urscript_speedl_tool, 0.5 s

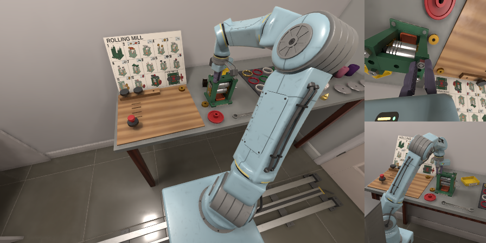R 162 394 579, 0 100 0, -75 -1 -66, 16. Base. Camera 557, 0 78 63, 100 0 0

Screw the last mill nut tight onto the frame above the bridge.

speedl(in_tool([-0.013, -0.006, 0.000, 0.00, 0.00, 2.04]), a=5)
rq_move(254)
set_base([0.000, 0.000, 0.000])
